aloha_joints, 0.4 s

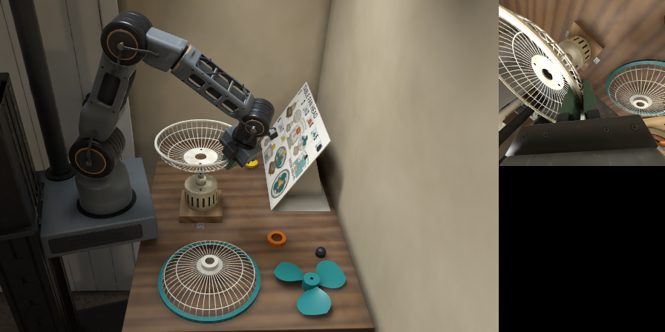R joints 22 14 113 17 76 -59, 391 -73 243, -22 40 -89, 43 -77 -46, 9. Torso joints 543. Base. Camera 96 -1012 901, 29 77 -56, 95 -32 5
[0.380, 0.241, 1.971, 0.304, 1.324, -1.025, 0.10, 0.543, 0.000, 0.000, 0.000]

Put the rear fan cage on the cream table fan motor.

[0.381, 0.287, 1.994, 0.313, 1.263, -1.048, 0.00, 0.543, 0.000, 0.000, 0.000]
